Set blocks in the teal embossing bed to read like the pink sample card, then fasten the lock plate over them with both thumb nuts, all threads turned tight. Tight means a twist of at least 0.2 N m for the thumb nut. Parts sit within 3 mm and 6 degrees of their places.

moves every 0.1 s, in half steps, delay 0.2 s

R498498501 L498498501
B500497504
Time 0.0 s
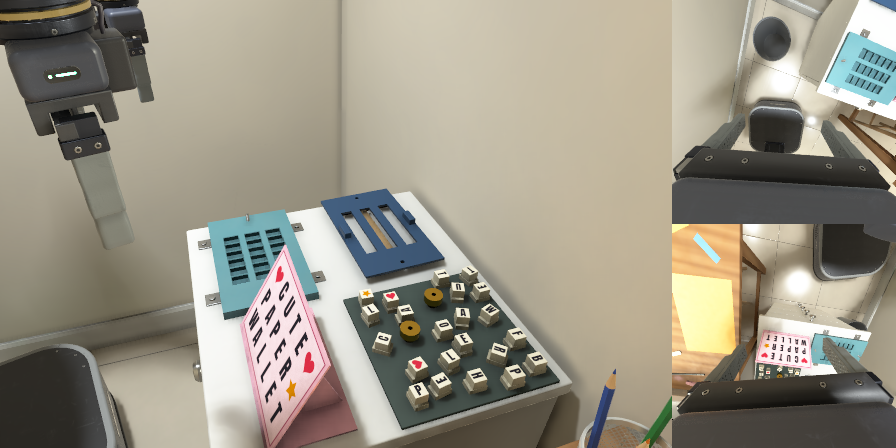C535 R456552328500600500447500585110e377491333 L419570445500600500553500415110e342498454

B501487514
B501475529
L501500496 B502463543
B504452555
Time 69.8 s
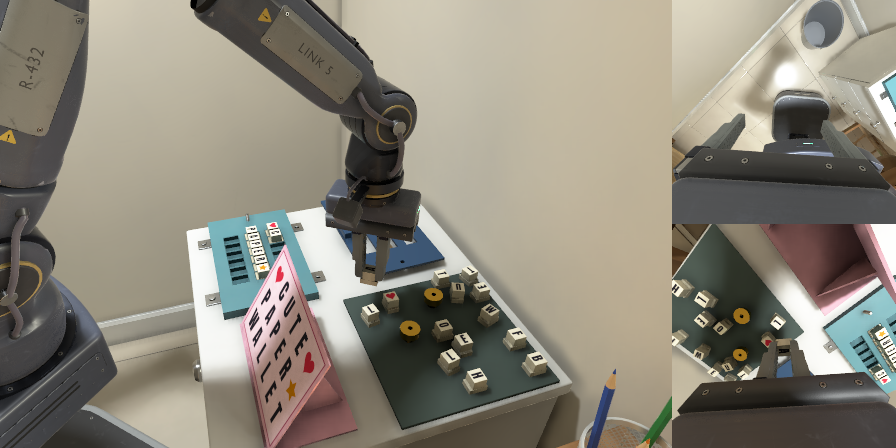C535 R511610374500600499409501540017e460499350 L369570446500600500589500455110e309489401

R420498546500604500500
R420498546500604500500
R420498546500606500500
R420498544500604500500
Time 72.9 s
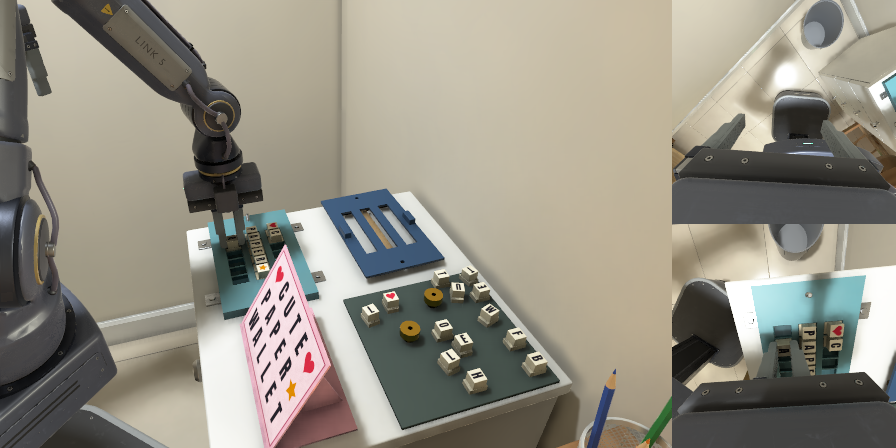C535 R459621406500600500595500530017e419499383 L369570446500600500589500455110e309489400

R500500498
hold
R500496498
R500480498
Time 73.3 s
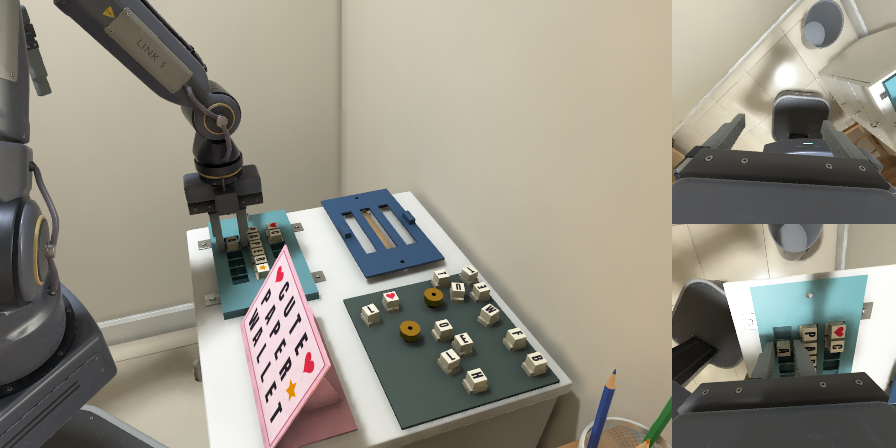C535 R459622406500600500596500529027e419500383 L369570446500600500589500455110e309489400

R505460495500496500500
R530444479500480500500
R561444461500462500500
R588462444500448500500
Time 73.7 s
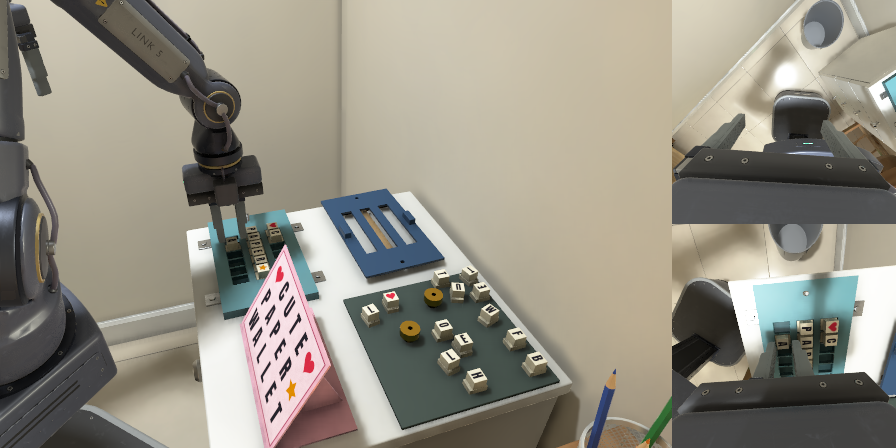C535 R460617405500600500595500532023e418498380 L369570446500600500589500455110e309489400

R605486433500438500500
R612498428500434500500
R612500426500434500500
R607498423500434500500
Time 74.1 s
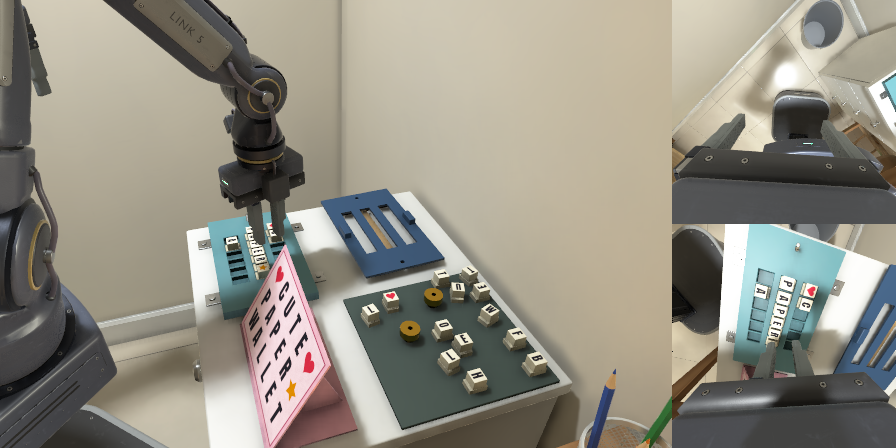C535 R479610393500600500575500567023e431493369 L369570446500600500589500455110e309489401

R605498420500434500500
R604498416500432500500
R602500414500432500500
R599500411500434500500
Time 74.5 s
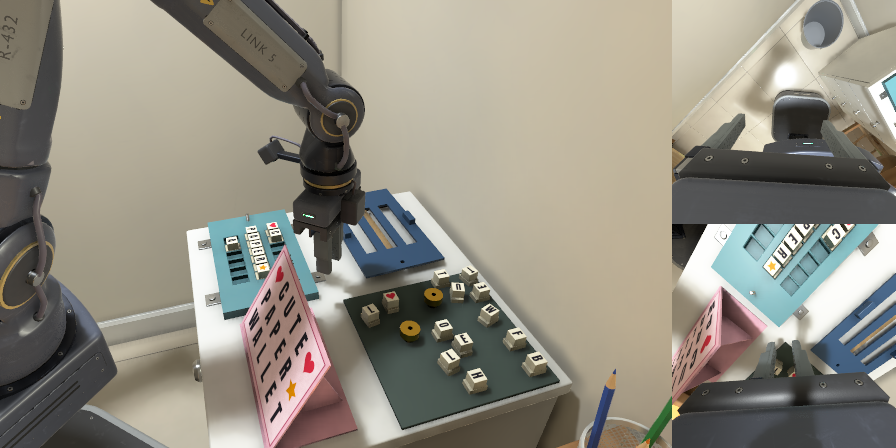C535 R502610377499600500535500594023e449495360 L369570446500600500589500455110e309489400

R599498411500434498500
R599498411500432498500
R592502416500436500500
R570520432500450500500
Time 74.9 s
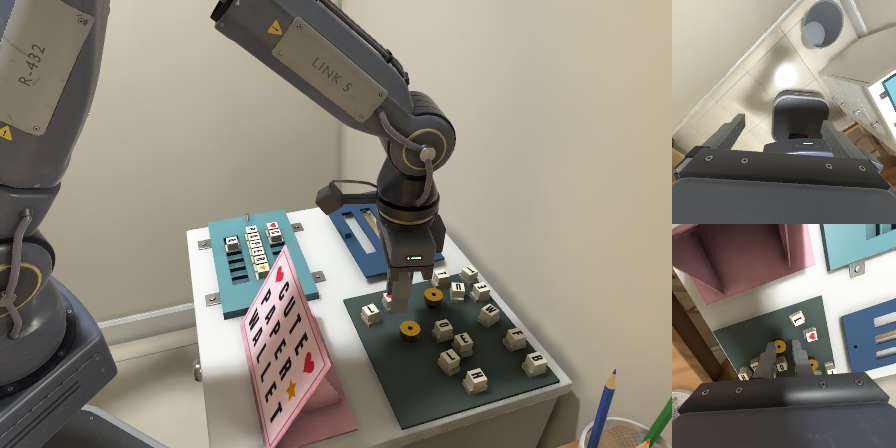C535 R524610358500600500487500599023e462501352 L369570446500600500589500455110e309489401

R543534457500470498500
R518530481500486498500
R505516493
R498506500
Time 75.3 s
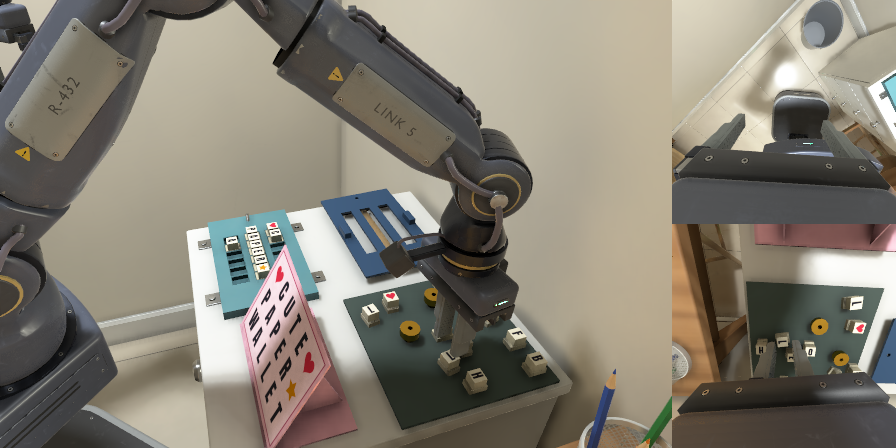C535 R537615346499600500457499590023e474509348 L369570446500600500589500455110e309489401

hold
hold
R498498500
hold
hold
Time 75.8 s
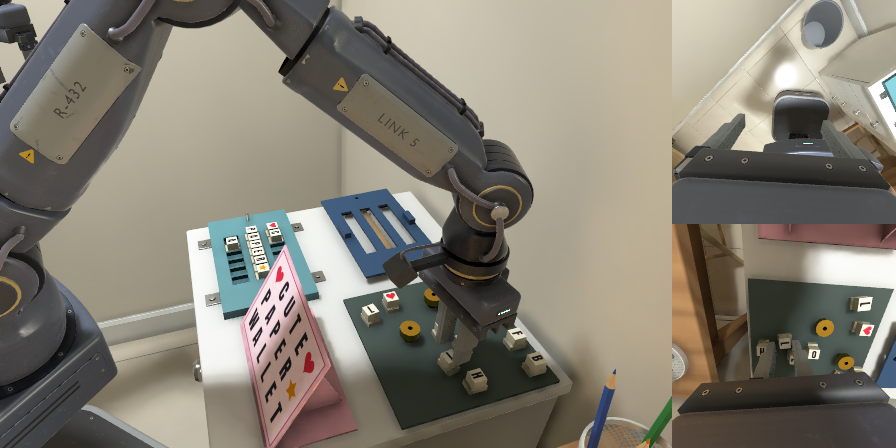C535 R537617346500600500456500590023e475511348 L369570446500600500589500455110e309489401

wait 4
R496508501
R496520501
R498524502
R498522500500500498490
R498512500
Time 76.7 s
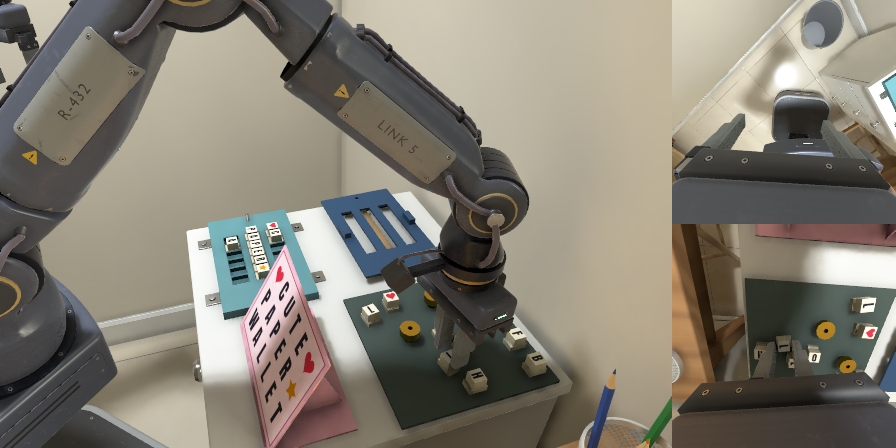C535 R537620346500600500456500590023e476511348 L369570446500600500589500455110e309489401

hold
hold
hold
hold
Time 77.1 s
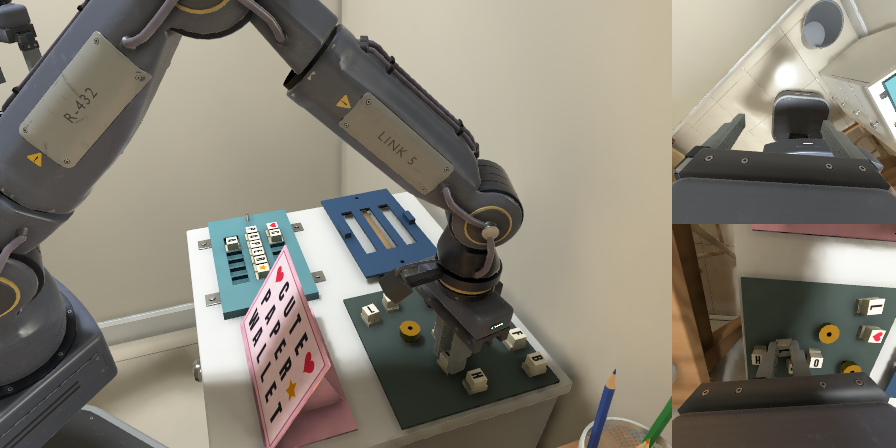C535 R537622346500600500456500590018e477513349 L369570446500600500589500455110e309489401

R498494500
R498480500
R495462503500502500500e482482507
R473444521500518500500e461466511
R449438545500534500500
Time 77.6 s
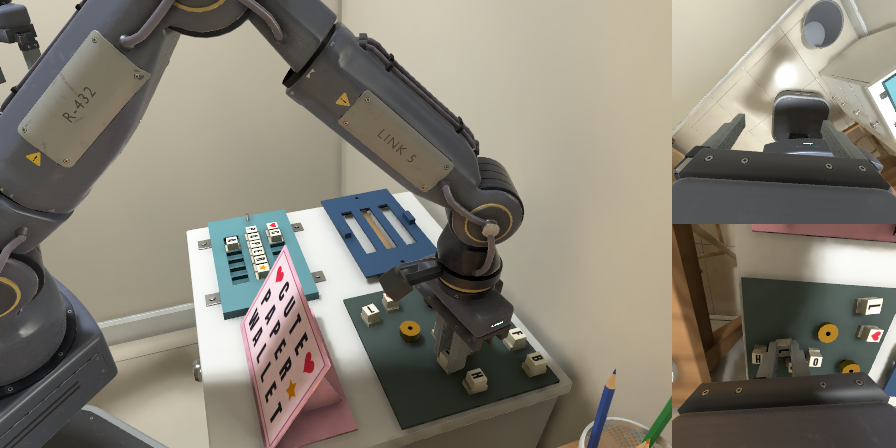C535 R537621346500600500456500590017e477512349 L369570446500600500589500455110e309489401

R422456564498550500500
R408482576498560502500
R402498583500566502500
R403500581500568500500
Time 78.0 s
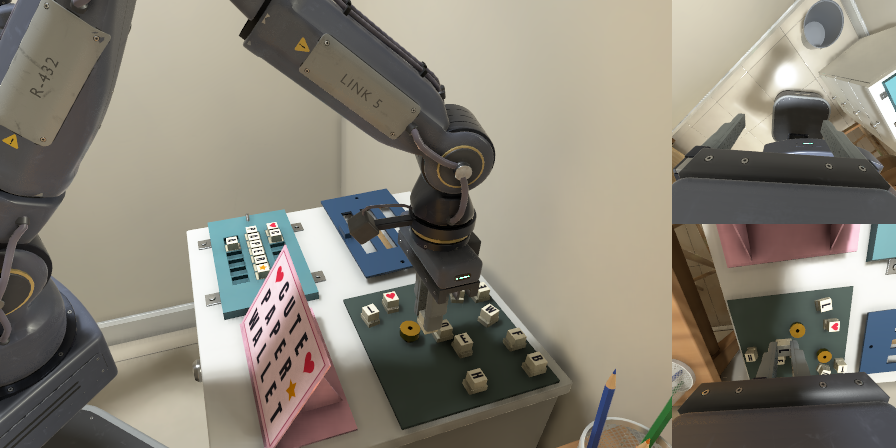C535 R528610355501600500477500597017e466503351 L369570446500600500589500455110e309489400

R401498581500568500500
R399498580500568500500
R398498576502568500500e433482540
R392498573502568500500
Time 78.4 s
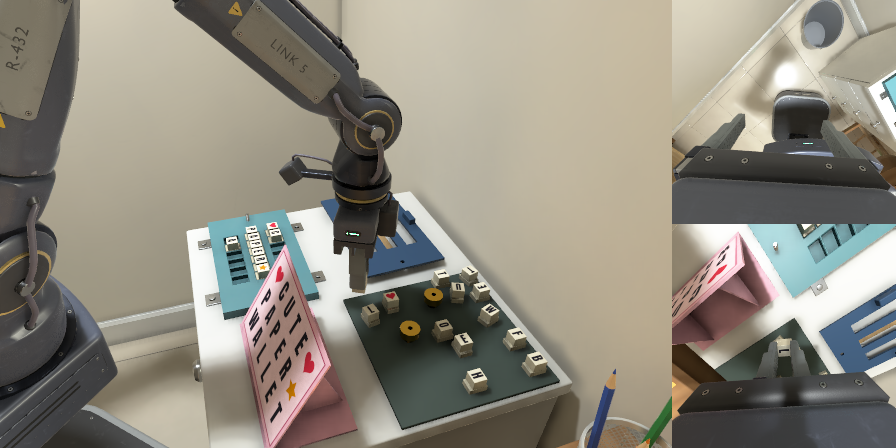C535 R507610373500600499526501596017e453497357 L369570446500600500589500455110e309489401

R389498568500568500500
R386500562500566500500
R385498557500566500500
R392500552500562500500
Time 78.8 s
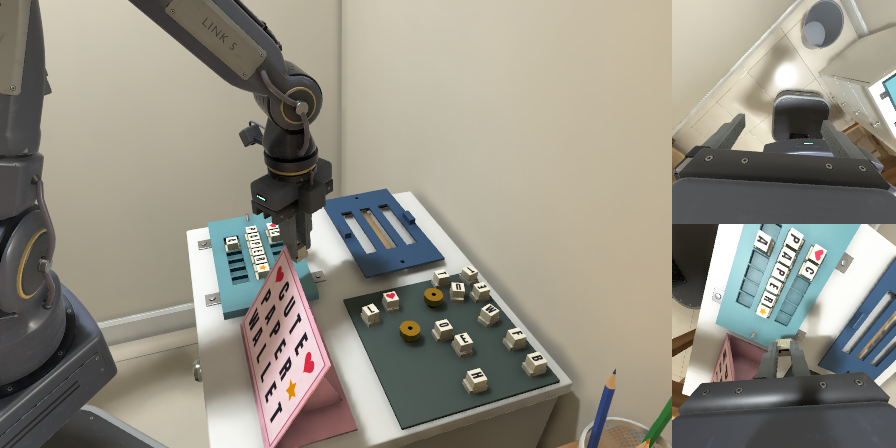C535 R484610388500600500569500572017e437493366 L369570446500600500589500455110e309489401

R417516541500550500500
R449530523500530500500
R478528510502514502500
R493516503
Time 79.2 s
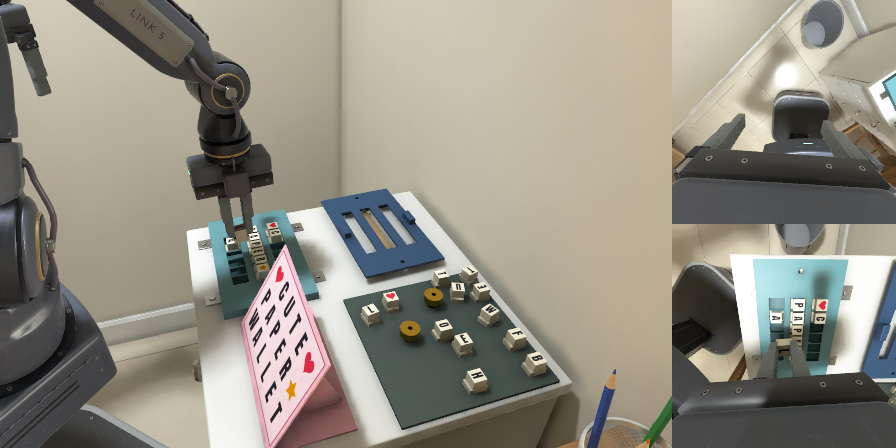C535 R463611399501600499593500536017e419494373 L369570446500600500589500455110e309489401

R500506498
hold
hold
hold
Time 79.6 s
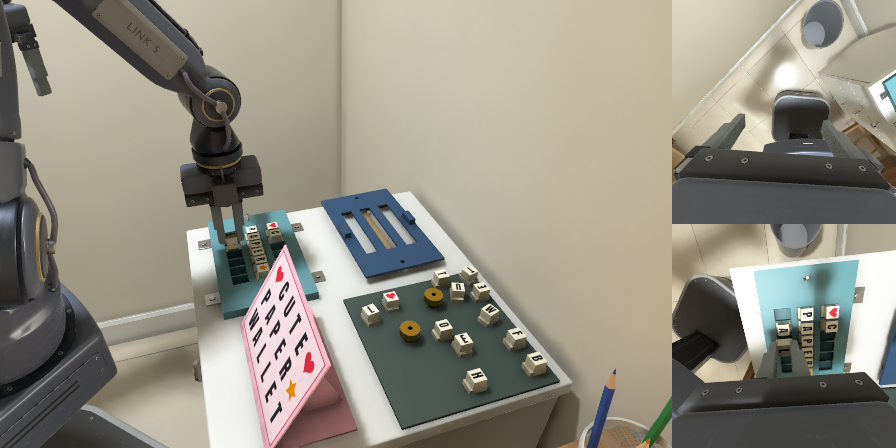C535 R460616401500600500595501530017e418496376 L369570446500600500589500455110e309489401

hold
hold
R500500498
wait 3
R500506500
R502514500500500498500
R502518498
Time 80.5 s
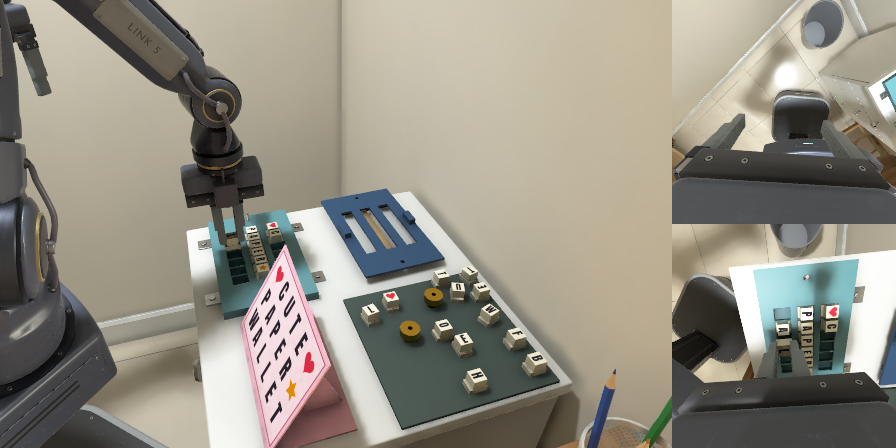C535 R460616401500600500595500530017e419496377 L369570446500600500589500455110e309489401

R500518498
R498516498
R498514500
R500510500
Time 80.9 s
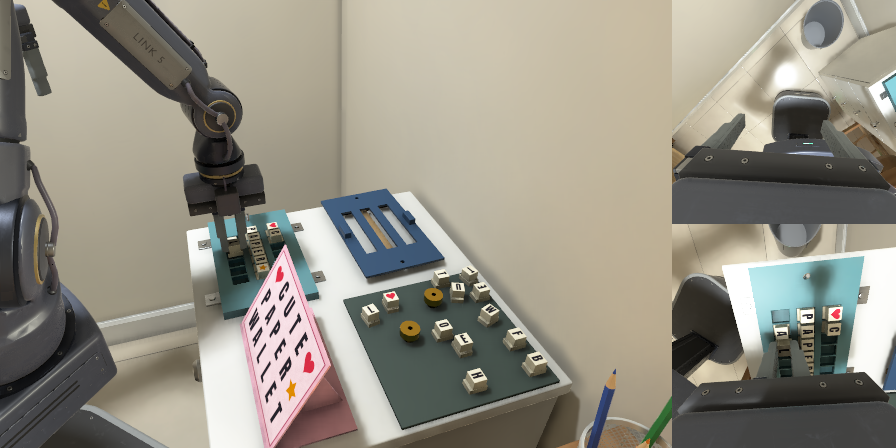C535 R460619401501600500595500530017e420497379 L369570446500600500589500455110e309489401

R500508498500500500510
R500502498502500500506
hold
hold
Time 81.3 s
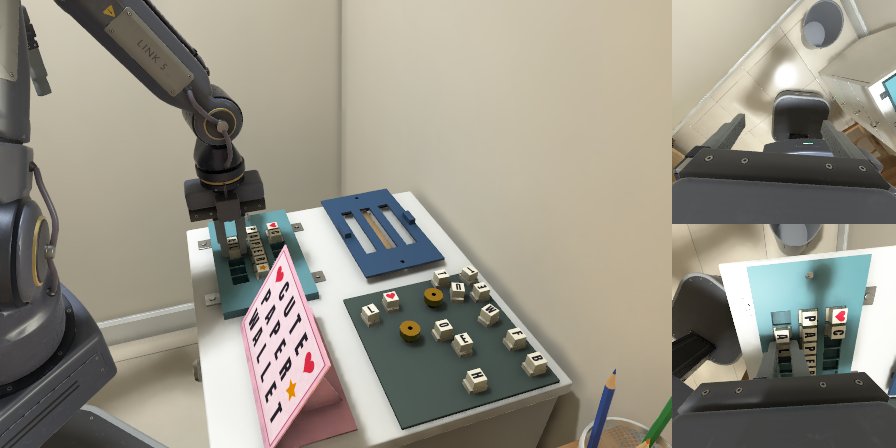C535 R460622401500600500595500530017e422498381 L369570446500600500589500455110e309489401

R500496500
R500480498
R505462495500496500500
R526446483500470500500
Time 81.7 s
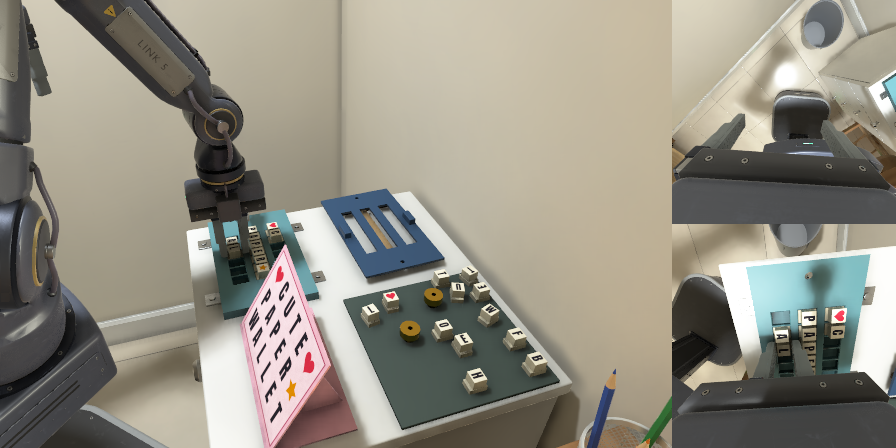C535 R460622401500600500595500530023e422498380 L369570446500600500589500455110e309489401

R553442467500440500500
R578460454500416500500
R590488446500402500500
R597498443500394500500
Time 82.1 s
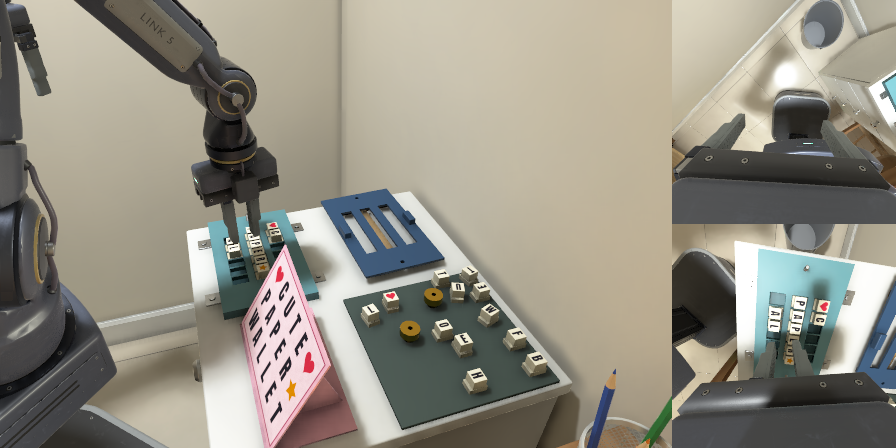C535 R468611396500600501582500557023e424493370 L369570446500600500589500455110e309489401

R597500443500394500500
R595498443500394500500
R595498443500394500500
R595498443500394498500
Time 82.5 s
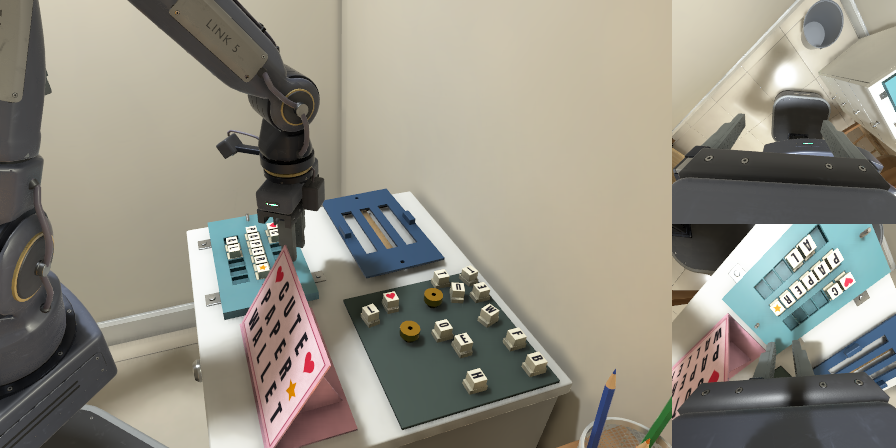C535 R489610385500600501520499598023e443493359 L369570446500600500589500455110e309489401

R595500441500394498500
R595500443500396500500
R597500441500392500500
R595500443500394500500
